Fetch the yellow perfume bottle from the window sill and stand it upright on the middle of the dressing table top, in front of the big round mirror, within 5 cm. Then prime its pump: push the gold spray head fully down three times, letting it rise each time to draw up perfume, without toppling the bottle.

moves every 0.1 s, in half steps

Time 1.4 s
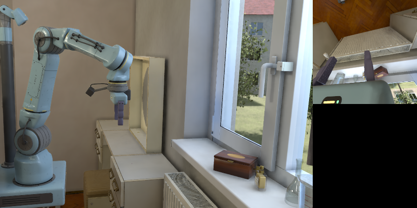C510 R472565515501600500474500596072e402499554

hold
B500496500
B500485500
B500471500
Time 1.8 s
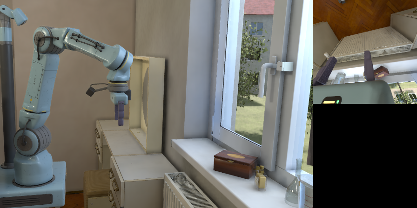C510 R473565511501600500474500596072e402499552

B501458500
B501449501
B500444501
B501443500
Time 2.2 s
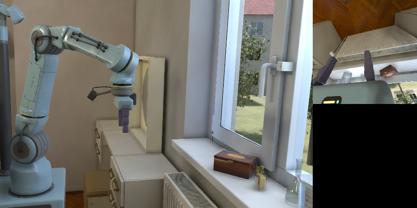C510 R479565492501600500474500596072e408499531

B501448500
B500453500
B500465500
B501477500
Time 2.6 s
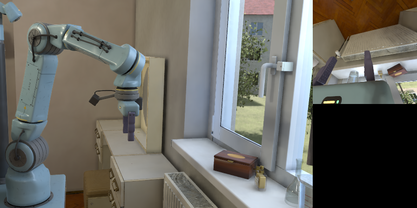C510 R485565470501600500474500596072e414499511

hold
hold
hold
hold
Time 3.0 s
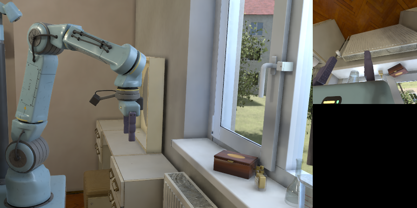C510 R485565470501600500474500596072e415499509

hold
hold
R521506512500502496500
R545512525502504490500
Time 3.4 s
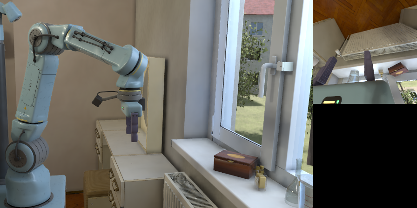C510 R488566472503600500475501597072e415500509

R569518538502504486500
R584522547502506481500
R591524552503508479500
R595524552502508477500
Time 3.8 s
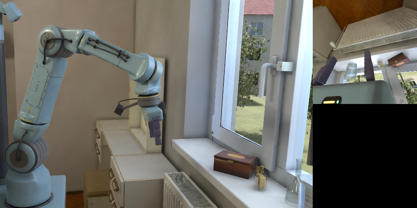C510 R507571482517599502479502598072e423501510

R595524552502506477500
R596524554502506477500
R595524552502508477500
R595524552502508477500
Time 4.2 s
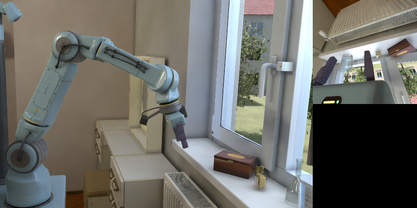C510 R525576493531595502484503599072e433505513

R594524551502508477500
R595522552502508477500
R595522552503506479500
R595522552503506479500
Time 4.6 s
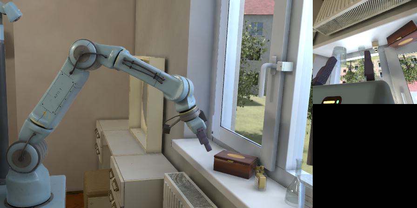C510 R546581504546589502490503599072e445511517

R594522551502508477500
R595522552502508477500
R595524552502508477500
R593524552502506477500
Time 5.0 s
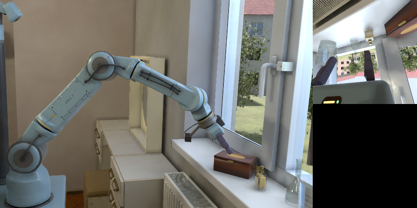C510 R569587517562578501497502600072e458521523

R593528547502506477500
R589532540503506479500
R582542532
R569548521500502496500
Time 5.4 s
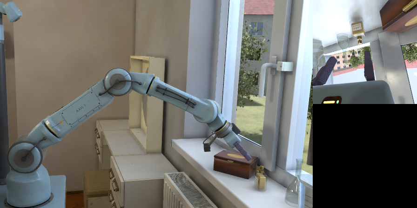C510 R586593525570571500500500600072e471535528

R552544507
R534534502
R517516499
hold
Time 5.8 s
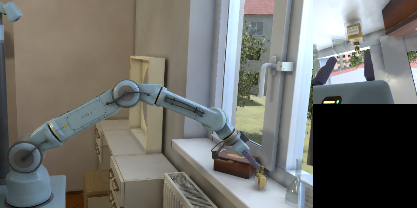C510 R594601526571571500500500600072e479545529

hold
hold
R504520505
R511542508
R518554509
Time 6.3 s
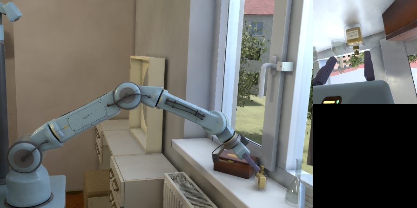C510 R595605527571571500500500600072e480548529

R523552507
R528548502
R532540498
R527526492
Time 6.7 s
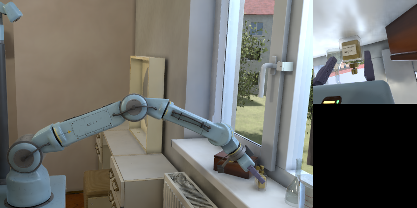C510 R601616528571571500500500600072e486559529

R522520490
R510510493
R503504496
hold
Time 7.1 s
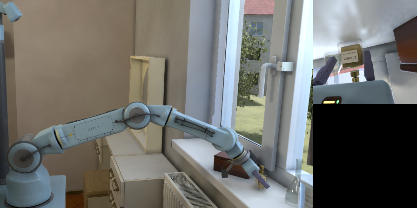C510 R604618526571571500500500600072e488564528

R500500500500500500466
hold
hold
hold
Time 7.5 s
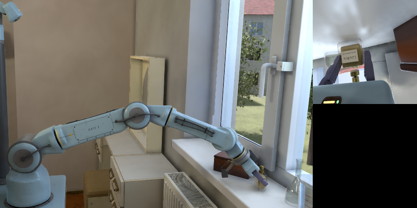C510 R604618526571571500500500600050e488564528

hold
hold
hold
hold
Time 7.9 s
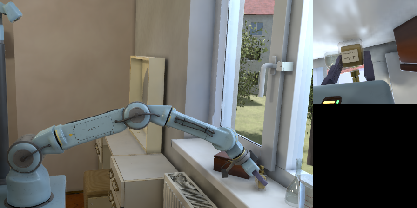C510 R604618526571571500500500600049e488564528

R490476498
R478456495
R456456492
R437476488
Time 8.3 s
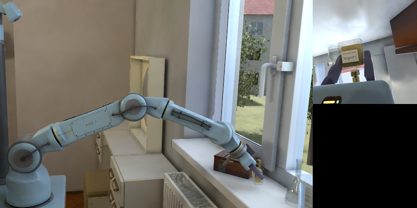C510 R600612526571571500500500600049e484554528

R423484486
R409488485
R403494486
R398496486500498500500
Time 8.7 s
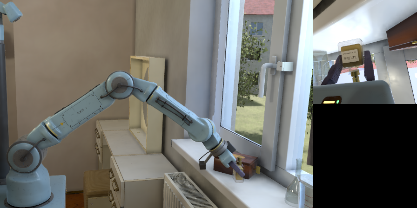C510 R580609522571570500500500600049e471534524

R399496492500496500500
R400498512501494502500
R406500535499490503500
R416502557498488501500
